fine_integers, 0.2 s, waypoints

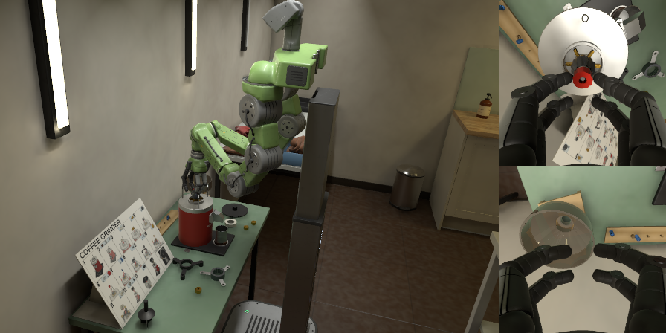R 473 -270 920, 26 0 -97, 0 100 0, 24, tips 18 -20 130, 18 20 131, -18 20 131, -18 -20 131. L 392 21 981, 7 11 -99, -87 49 -1, 26, tips 19 21 146, 18 -21 146, -18 -21 146, -18 20 146. Base. Camera -216 1537 1811, 21 -89 -40, -96 -26 7
47300,-26967,92033,-25,28778,-1,2384,1820,-1955,13022,1842,2029,13053,-1842,2002,13074,-1842,-1957,13074,39177,2074,98126,-15264,26089,949,2568,1880,2066,14643,1842,-2101,14648,-1842,-2083,14624,-1842,2032,14649,0,0,0

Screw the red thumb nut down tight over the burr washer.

47293,-26994,92046,-22,28929,1,2356,1820,-1852,13014,1842,2038,13045,-1842,1964,13084,-1842,-1892,13074,39168,2083,98116,-15279,26090,966,1628,1880,1569,14643,1842,-1604,14648,-1842,-1684,14624,-1842,1534,14649,5,2,-1
